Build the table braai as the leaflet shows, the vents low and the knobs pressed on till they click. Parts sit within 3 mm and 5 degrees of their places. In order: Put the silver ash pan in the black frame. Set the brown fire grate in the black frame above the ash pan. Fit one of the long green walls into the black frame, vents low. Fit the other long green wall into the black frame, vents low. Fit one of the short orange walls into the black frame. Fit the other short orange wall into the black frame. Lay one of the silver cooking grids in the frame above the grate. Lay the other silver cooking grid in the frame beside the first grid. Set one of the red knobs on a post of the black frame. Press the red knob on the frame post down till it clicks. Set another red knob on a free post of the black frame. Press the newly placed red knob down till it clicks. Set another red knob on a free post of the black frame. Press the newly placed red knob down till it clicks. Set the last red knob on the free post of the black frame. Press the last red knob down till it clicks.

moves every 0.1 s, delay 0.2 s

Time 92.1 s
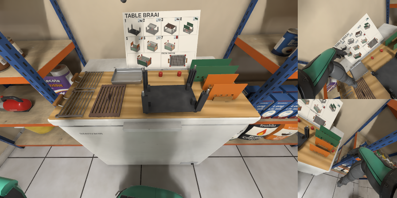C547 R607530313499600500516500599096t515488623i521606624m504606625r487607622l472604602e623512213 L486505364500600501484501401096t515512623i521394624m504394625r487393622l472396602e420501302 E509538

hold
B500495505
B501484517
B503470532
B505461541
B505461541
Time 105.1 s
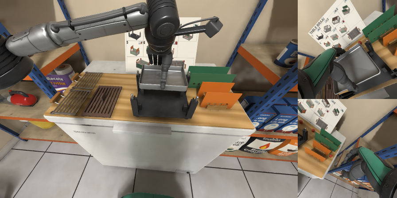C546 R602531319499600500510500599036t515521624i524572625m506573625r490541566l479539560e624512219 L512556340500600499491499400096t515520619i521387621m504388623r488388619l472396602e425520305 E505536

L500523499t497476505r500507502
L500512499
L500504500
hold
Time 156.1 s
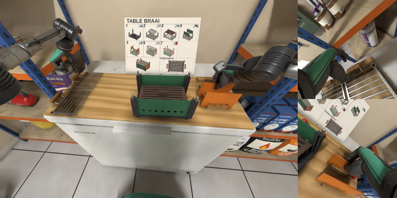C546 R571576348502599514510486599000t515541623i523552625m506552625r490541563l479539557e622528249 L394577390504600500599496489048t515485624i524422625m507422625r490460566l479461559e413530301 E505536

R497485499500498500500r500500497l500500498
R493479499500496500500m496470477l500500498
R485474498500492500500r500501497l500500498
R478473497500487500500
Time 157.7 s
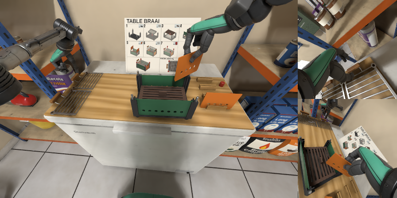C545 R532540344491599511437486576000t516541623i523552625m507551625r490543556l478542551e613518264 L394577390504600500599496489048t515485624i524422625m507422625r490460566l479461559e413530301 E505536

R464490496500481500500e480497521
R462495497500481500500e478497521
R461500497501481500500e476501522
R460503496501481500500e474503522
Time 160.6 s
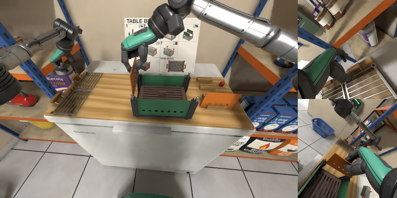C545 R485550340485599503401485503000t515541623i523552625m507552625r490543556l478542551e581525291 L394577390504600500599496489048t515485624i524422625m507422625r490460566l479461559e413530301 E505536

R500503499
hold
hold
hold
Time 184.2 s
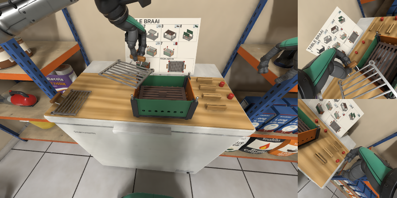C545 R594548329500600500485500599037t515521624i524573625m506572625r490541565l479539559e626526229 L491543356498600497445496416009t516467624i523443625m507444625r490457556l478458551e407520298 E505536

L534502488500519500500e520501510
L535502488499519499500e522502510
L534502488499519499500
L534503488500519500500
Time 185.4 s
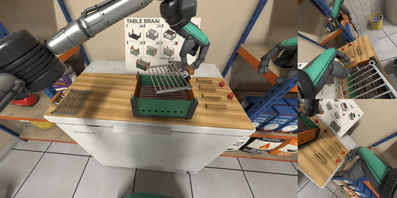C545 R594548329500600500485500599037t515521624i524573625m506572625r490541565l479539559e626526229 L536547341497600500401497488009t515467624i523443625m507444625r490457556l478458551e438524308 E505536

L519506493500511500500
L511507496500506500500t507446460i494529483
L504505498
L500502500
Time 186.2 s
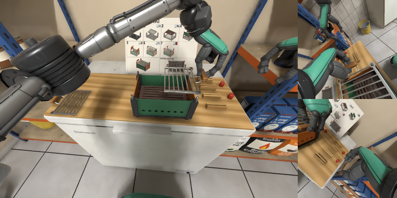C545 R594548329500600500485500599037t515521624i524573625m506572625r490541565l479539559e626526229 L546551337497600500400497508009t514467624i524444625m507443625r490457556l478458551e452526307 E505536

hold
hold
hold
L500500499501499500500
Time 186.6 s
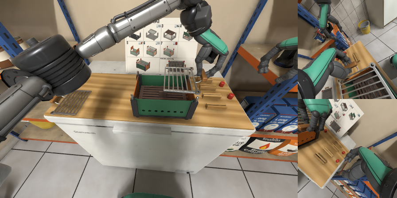C545 R594548329500600500485500599037t515521624i524573625m506572625r490541565l479539559e626526229 L546551337497600500400497509009t514468624i525444625m506443625r490457556l478458551e452526307 E505536

hold
L500502499501497501500
L500503499501496501500
L500503499501497501500
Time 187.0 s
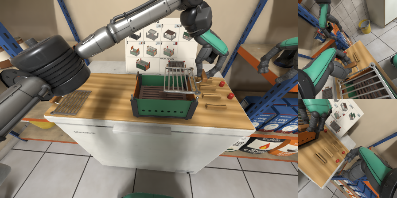C545 R594548329500600500485500599037t515521624i524573625m506572625r490541565l479539559e626526229 L547551337497600501400497508009t514468624i525444625m506443625r490457556l478458551e452526307 E505536

L500503499501498501500
L501505499501498501500
L501506499
L500507499t510445460
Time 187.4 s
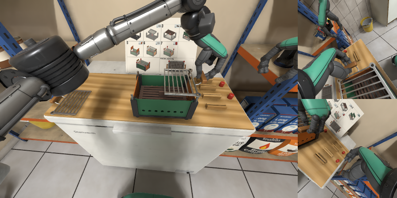C545 R594548329500600500485500599037t515521624i524573625m506572625r490541565l479539559e626526229 L547553337496600502400495503009t514468624i525444625m506443625r490457556l478458551e451526308 E505536

L499508499
L499509499
L500509499e497502500
L500507499e498501500
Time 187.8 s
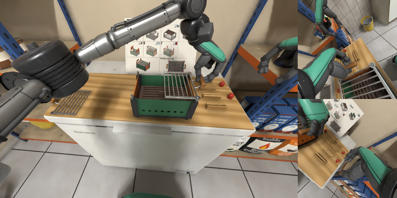C545 R594548329500600500485500599037t515521624i524573625m506572625r490541565l479539559e626526229 L547557337495600502400495503009t514468624i525444625m506443625r490457556l478458551e450528308 E505536

L500504499e499501500
Le500499500
hold
hold
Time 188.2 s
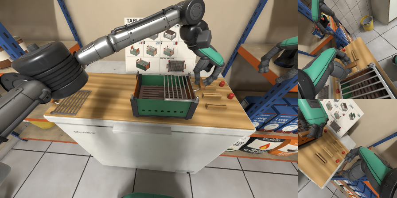C546 R594548328500600500485500599037t515521624i524573625m506572625r490541565l479539559e626526229 L547559337496600502400495503009t514468624i525444625m506443625r490457556l478458551e450529308 E505536

L499500500500500500500t504467485i496515493m499516491
L499499500t500499500i500501500m500501500
Lt500501500i500499500m499500500
L500498499t499501500i500499500m497499500
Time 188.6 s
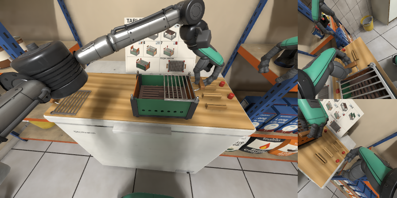C546 R594548328500600500485500599037t515521624i524573625m506572625r490541565l479539559e626526229 L547559337496600502400496502010t514468624i525444625m510443625r490457556l478458551e449528308 E505536

L500494499t500501499i500498499m499498499
L499489500t500501499i500497499m499498499
L494482500t501505499i500491500m499491499r500502504l500501503
L487478501501500499500t501510500i500486501m499487500
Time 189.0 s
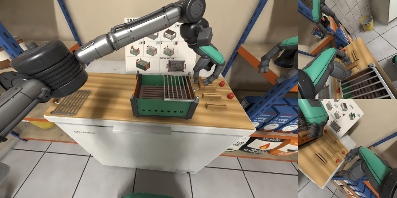C546 R594548328500600500485500599037t515521624i524573625m506572625r490541565l479539559e626526229 L547558336495600502400495503015t514471624i525442624m507441625r490457556l478458551e450528308 E505536

L473481502501500498500t501513501i499483501m500484501r500502507l501502506
L460487502501501498500
L450493503502501498500m500494500r500500504l500500503e454503497
L445498504502501499500r500500502l500500502e450505493
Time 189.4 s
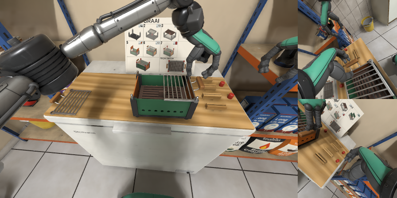C545 R594548328500600500485500599037t515521624i524573625m506572625r490541565l479539559e626526229 L539550337497600504400497503041t515482624i524425625m506426625r490459562l479460556e444526308 E505536

L443500503501501499500r500500502l500500502e450507489
L443500503501501499500
L443500503501501499500r500500501
L443500504501501499500
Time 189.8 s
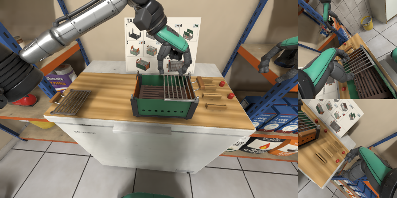C546 R594548328500600500485500599037t515521624i524573625m506572625r490541565l479539559e626526229 L516549339500600507400500504048t515485624i524422625m506422625r490459565l478461559e424528305 E505536

L443500504501501499500t500499500
L443501504501501498500e461504475
L443503504501501498500
L443504504501501499500
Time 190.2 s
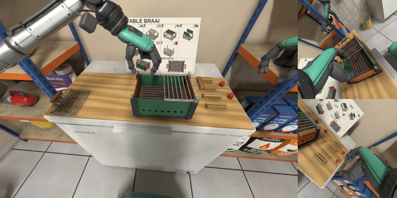C545 R594548328500600500485500599037t515521624i524573625m506572625r490541565l479539559e626526229 L491549341502600509400502505048t515485624i524422625m506422625r490459565l478461559e405532298 E505536

L444509503501501499500
L446512503501501499500
L446514503501501499500
L446515504502500499500e479500472
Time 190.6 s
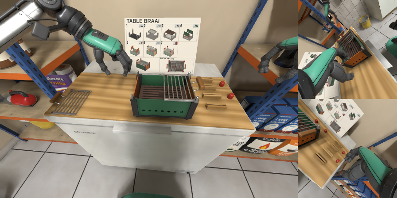C545 R594548328500600500485500599037t515521624i524573625m506572625r490541565l479539559e626526229 L467552343506599512400505506048t515485625i524422625m506422625r490459565l478461559e391534286 E505536

L446515504502500498500e481498472
L446515504501501498500
L445516503501501499500
L446516504502501499500
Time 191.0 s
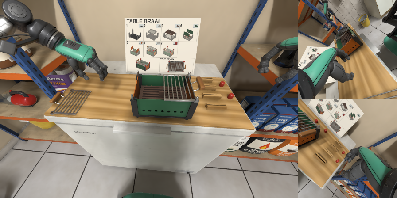C545 R594548329500600500485500599037t515521624i524573625m506572625r490541565l479539559e626526229 L444558345508599514401507507048t515485625i524422625m506422625r490459565l478461559e381535274 E505536

L446516504502501499500
L446515504502500498500
L446515503
L447516503501501499500
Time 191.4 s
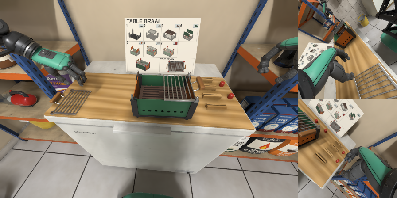C545 R594548329500600500485500599037t515521624i524573625m506572625r490541565l479539559e626526229 L421565347511598517401509509048t515485625i524422625m506422625r490459565l478461559e377536266 E505536

L449516504502501499500
L454516504502501499500
L465514502e503501507
L477513501500500500500e503501505
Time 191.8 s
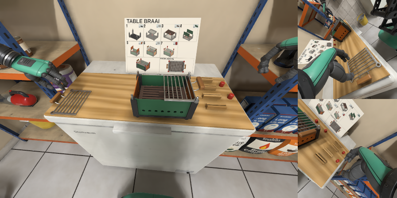C545 R594548329500600500485500599037t515521624i524573625m506572625r490541565l479539559e626526229 L398572349514597519401512510048t515485625i524422625m506422625r490459565l478461559e376536264 E505536

L489510501e502502503
L497507500e500500502
L500503500
hold
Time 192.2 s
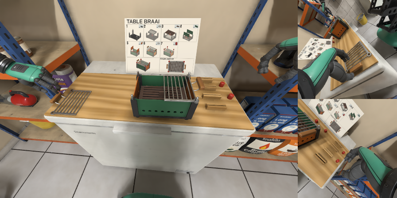C545 R594548329500600500485500599037t515521624i524573625m506572625r490541565l479539559e626526229 L390578350514597519401513510048t515485625i524422625m506422625r490459565l478461559e378538267 E505536

hold
hold
hold
L501504501t500495500i500505500m500505500
L501509501
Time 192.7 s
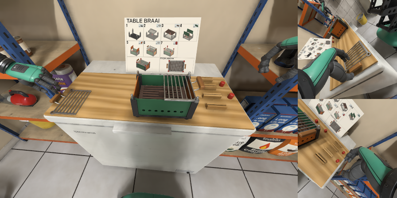C546 R594548328500600500485500599037t515521624i524573625m506572625r490541565l479539559e626526229 L390578350514597519401512510048t515485625i524422625m506422625r490459565l478461559e377537267 E505536

L501516500t500495500i500505500m500505500
L501519500t500496500i500505500m500505500
L501516499t500496500i500505500m500505500
L500510500t500496500i500505500m500505500
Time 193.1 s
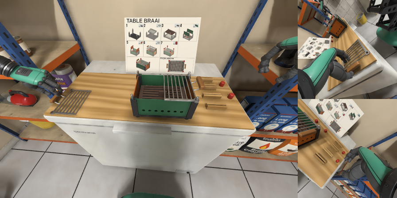C546 R594548328500600500485500599037t515521624i524573625m506572625r490541565l479539559e626526229 L390583350514597519401512510037t515480625i524427625m506427625r490459565l478461559e378538267 E505536

L500505500t500495500i500505500m500505500
Lt500495500i500505500m500505500
Lt500495500i500505500m500505500
Lt500495500i500505500m500505500
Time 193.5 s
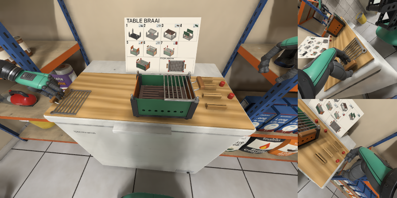C546 R594548328500600500485500599037t515521624i524573625m506572625r490541565l479539559e626526229 L390587350514597519401512510026t515475625i524433625m506434625r490459565l478461559e378539267 E505536

Lt500495500i500505500m500505500
Lt500495500i500505500m500505500
Lt500499500i500505500m500505500
Lt500498500i500502500m500501500
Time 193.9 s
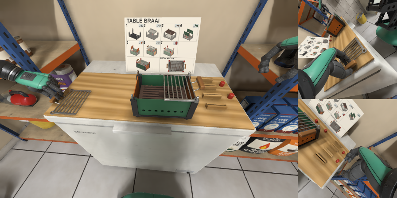C546 R594548328500600500485500599037t515521624i524573625m506572625r490541565l479539559e626526229 L390587350514597519401512510015t515469625i524440625m506440625r490459565l478461559e378539267 E505536

Lt502474490i498511495m499511494r500500499l501500499
Lt506453473i496521489m499520487r500500497l501500497
Lt510443457i494529483m498528481
Lt511446459i496530483r500500497
Lt509448461i500533482r500500497l500500498
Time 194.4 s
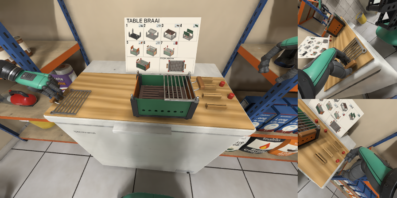C546 R594548328500600500485500599037t515521624i524573625m506572625r490541565l479539559e626526229 L390587350514597519401512510010t514466624i521442625m505441625r490459564l479461558e378539267 E505536

Ll500500498
L501498499r500500497l501499498
Ll501499498
Lt505448461r500499497l500499498
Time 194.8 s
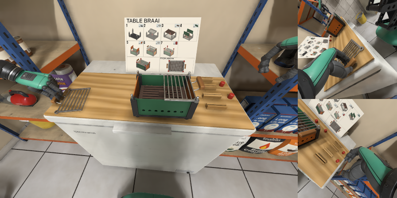C546 R594548328500600500485500599037t515521624i524573625m506572625r490541565l479539559e626526229 L390587350514597519401512510008t519464624i523440625m506442625r490459561l479460555e378539267 E505536

hold
Lt504449461l500499498
Lr499499498
L500497500
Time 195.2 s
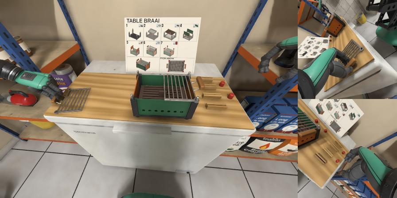C546 R594548328500600500485500599037t515521624i524573625m506572625r490541565l479539559e626526229 L390586350514597519401512510008t519464624i523440625m506442625r490459558l479459553e378539266 E505536

L500495500
L505490499
L512483499
L522476498t504449462r500499500
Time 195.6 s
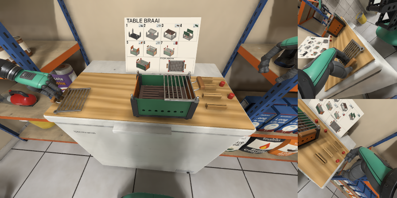C546 R594548328500600500485500599037t515521624i524573625m506572625r490541565l479539559e626526229 L390585350514597519401512510008t518464623i523440625m506442625r490458556l479458551e378539267 E505536

L532471497
L540468497
L543467497
L545467497
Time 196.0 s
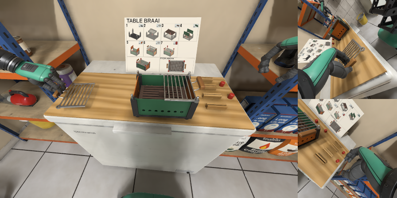C546 R594548328500600500485500599037t515521624i524573625m506572625r490541565l479539559e626526229 L401575349513597519401512510008t518464623i523440625m506442625r490457556l479458551e376537264 E505536

L545468496499499499500
L545467497t503449462
L545468497
L546470497e506495513
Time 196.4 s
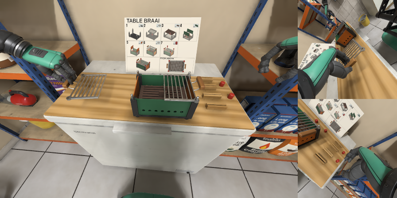C546 R594548328500600500485500599037t515521624i524573625m506572625r490541565l479539559e626526229 L420561347513597519401512509009t518464623i523440625m506442625r490457556l479458551e376535264 E505536

L547474496t506449463i495531482m498530480
L549481496500500500500
L551489496t515451465i495527484m497535476
L553494496t525454468i496519489m497536474
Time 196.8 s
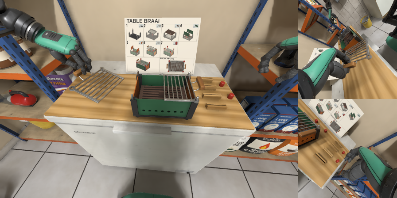C545 R594548328500600500485500599037t515521624i524573625m506572625r490541565l479539559e626526229 L440550346513597519401512509005t502462621i523446624m507437627r490457556l479458551e379534270 E505536

L554498496499500499500t531464475i497514493m496534478
L552500497t521485491i499504500m498520487e516500521
L550502497m498516492l500500499
L541503497t521484490m498518490
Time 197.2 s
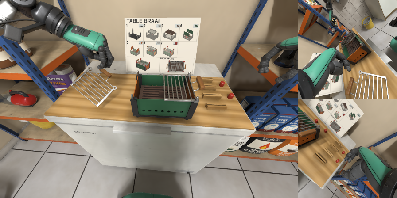C545 R594548328500600500485500599037t515521624i524573625m506572625r490541565l479539559e626526229 L463548344513598518401512509000t499431604i518470612m506454617r490457556l479458551e385535279 E505536

L522503498t522482487i500501499m497520487
Li500502500m497521486
L499499500t522482486i499502500
L499500499500500500500t519481485i499502500m496522485
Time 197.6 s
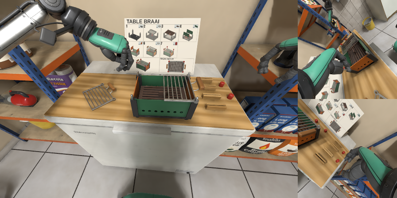C545 R594548329500600500485500599037t515521624i524573625m506572625r490541565l479539559e626526229 L477549343513598518401512509000t500431607i518471612m507453621r490457556l478458550e391535286 E505536

L500500500t518489492i501495503m498515490r500500501l500500501
Lt513515508i505474511m500496499r500500503l501501503
Lt511545517i507460513m503475504r500502508l501502507
Lt509554516i505462509m502472504r500502505l500502505
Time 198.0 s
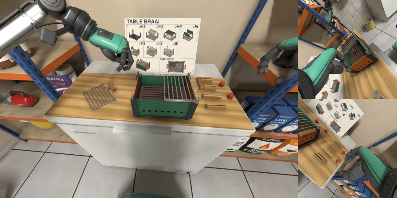C545 R594548329500600500485500599037t515521624i524573625m506572625r490541565l479539559e626526229 L477549343513598518401512509000t499431607i518469614m507452622r490457557l478459551e391535286 E505536

Lt506547512i502472503m501472504r500501503l500501503
Lt506523502m499486501r500500502l500500502
Lt505507501m499495501
Lt505502501m499500500r500500502
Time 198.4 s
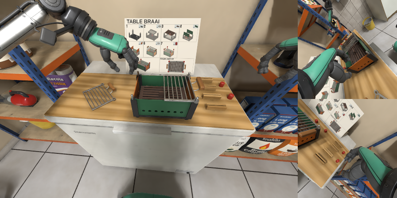C545 R594548329500600500485500599037t515521624i524573625m506572625r490541565l479539559e626526229 L477549343513598518401512509044t508483623i524425626m509422626r490459563l478461557e391535286 E505536

Lt502500501r500500502l501500502
Lm499501499
Lt501499500r500501501
Lt501499500
hold
Lt501499500m499501500
hold
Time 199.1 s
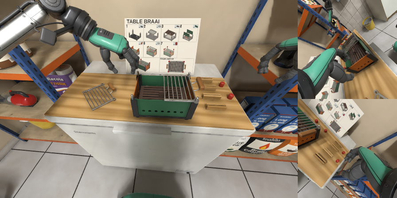C545 R594548329500600500485500599037t515521624i524573625m506572625r490541565l479539559e626526229 L477549343513598518401512509049t515486624i524421625m506421625r490460566l479461560e391535286 E505536

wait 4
L500500499
hold
hold
L499499501500498501500
L499499501500495502500
L500497501499491503500
L500496502499487504500
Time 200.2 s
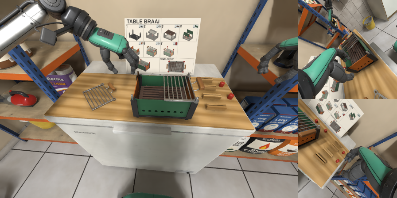C545 R594548329500600500485500599037t515521624i524573625m506572625r490541565l479539559e626526229 L477549343512598518401511507049t515485624i524421625m506422625r490460566l479461560e391535286 E505536

L500495503499484506500
L499494504499482507500
L500495504499482507500
L500495504500482506500
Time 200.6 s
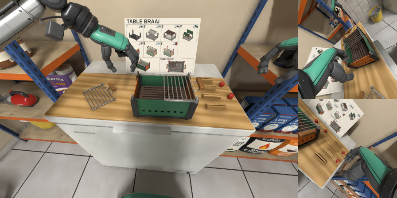C545 R594548329500600500485500599037t515521624i524573625m506572625r490541565l479539559e626526229 L476548344502598517401504487049t515485624i524421625m506422625r490460566l479461560e391533287 E505536

L499495504500482506500
L499494504499482507500
L499494504499482507500
L500494504499482507500e510487508
